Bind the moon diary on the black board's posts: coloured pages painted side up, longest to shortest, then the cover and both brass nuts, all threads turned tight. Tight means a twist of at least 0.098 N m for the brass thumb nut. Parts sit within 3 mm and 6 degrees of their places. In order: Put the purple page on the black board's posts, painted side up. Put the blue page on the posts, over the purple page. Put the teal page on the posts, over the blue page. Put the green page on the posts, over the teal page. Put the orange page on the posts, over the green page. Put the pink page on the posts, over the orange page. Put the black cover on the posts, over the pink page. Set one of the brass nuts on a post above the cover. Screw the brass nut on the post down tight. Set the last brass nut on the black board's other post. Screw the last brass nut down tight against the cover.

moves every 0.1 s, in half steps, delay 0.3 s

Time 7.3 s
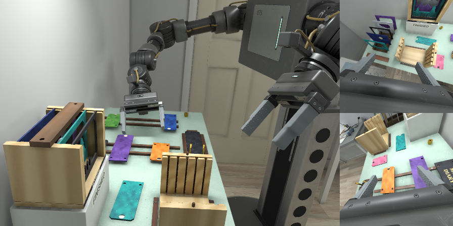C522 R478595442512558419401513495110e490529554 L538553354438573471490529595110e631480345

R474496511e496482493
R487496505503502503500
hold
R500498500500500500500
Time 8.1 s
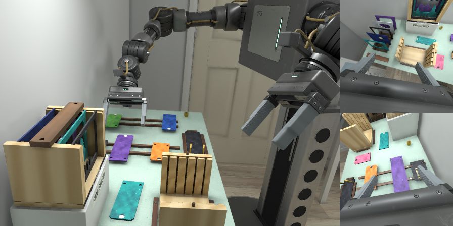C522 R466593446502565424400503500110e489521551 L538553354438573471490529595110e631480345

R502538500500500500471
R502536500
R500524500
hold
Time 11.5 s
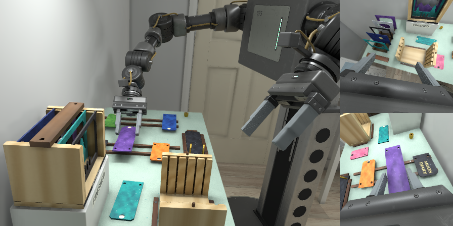C522 R473600449501564423400501500053e489525556 L538553353438573471490529595110e631480345

R610500545e505504544
R612502547499498502500e506510542
R610502547
R606502546500500500500
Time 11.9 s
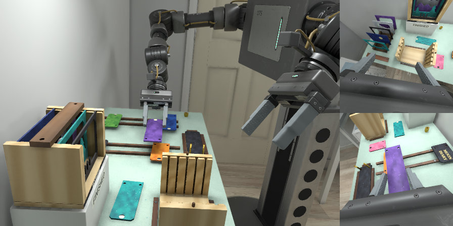C522 R496598459500564423400501500053e489524568 L538553354438573471490529595110e631480345

R596502540
R573506530
R545508518
R523508509
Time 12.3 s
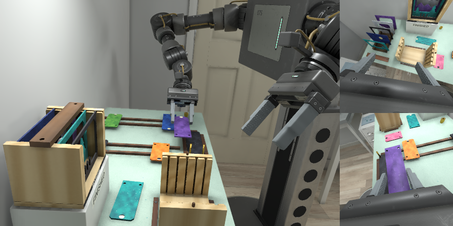C522 R518598469500564423400500500053e491529575 L538553354438573471490529595110e631480345

R509504504
R502502501
hold
R500500500
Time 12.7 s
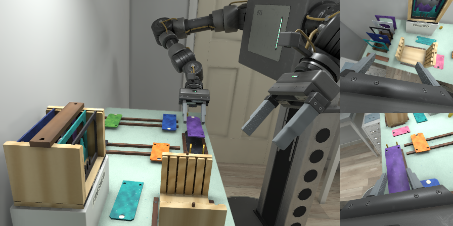C522 R525599471500564423400500500053e492533577 L538553354438573471490529595110e631480345

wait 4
R500500490e496494483
R501500477
R500502465
R500502459
R499500463502500501500
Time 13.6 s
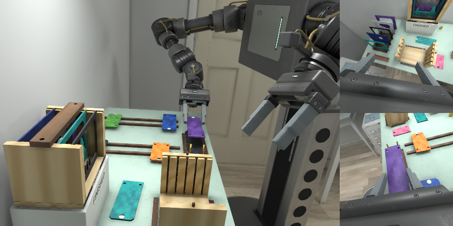C522 R525599470500564423400500500053e491532574 L538553354438573471490529595110e631480345

R501500471
R500500482
R500500492
R500504498
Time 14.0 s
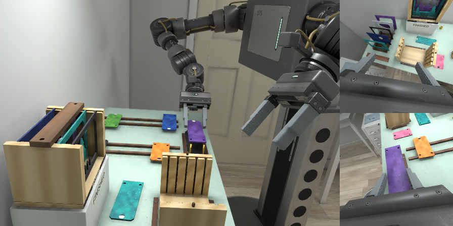C522 R525600462500565424400500500053e490532565 L538553354438573471490529595110e631480345

R500508500
R500510500
R500510500
R500510500
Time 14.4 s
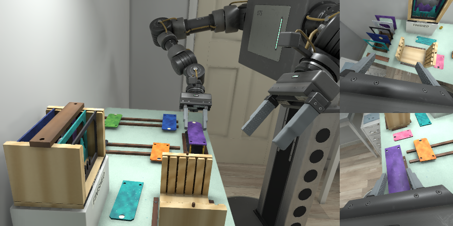C522 R525600460500565424400500500053e491533564 L538553354438573471490529595110e631480345

R500512500
R500518502
R500522502
R500526500
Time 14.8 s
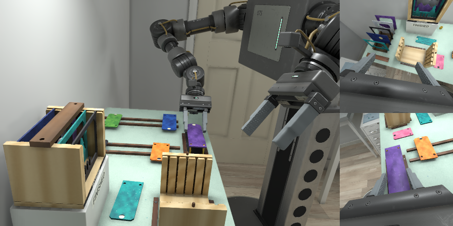C522 R525603460500565424400500500053e491535564 L538553354438573471490529595110e631480345

R500526500
R500518500
hold
hold
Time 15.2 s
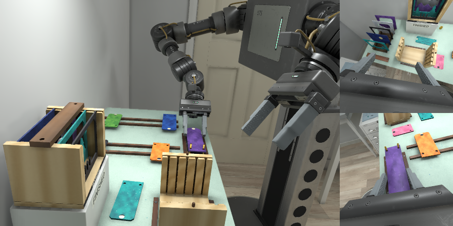C522 R525608460500565424400500500053e493540565 L538553354438573471490529595110e631480345

hold
R500500502500502500510
Re500498498
hold
hold
